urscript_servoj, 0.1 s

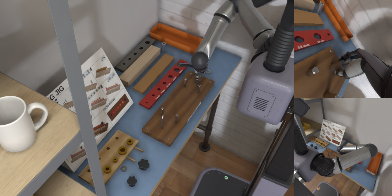R joints 112 45 45 133 75 95 -9, 347 -197 66, 0 0 -100, 8 -100 0, 22, tips 13 22 105, 20 57 106, 6 55 106, -8 36 48. Torso joints 808. Base. Camera 54 883 1113, 31 -60 -74, -88 -47 0
servoj([1.9530, 0.7840, 0.7774, 2.3213, 1.3063, 1.6514, -0.1529])
rq_move(186)
set_thumb([0.013, 0.022, 0.105])
set_index([0.020, 0.057, 0.106])
set_middle([0.006, 0.055, 0.106])
set_ring([-0.008, 0.036, 0.048])
set_torso([0.808])
set_base([0.000, 0.000, 0.0000])

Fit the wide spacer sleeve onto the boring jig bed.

servoj([2.0239, 0.8104, 0.8050, 2.3497, 1.3688, 1.6893, -0.1879])
rq_move(183)
set_thumb([0.013, 0.023, 0.105])
set_index([0.019, 0.057, 0.106])
set_middle([0.006, 0.055, 0.105])
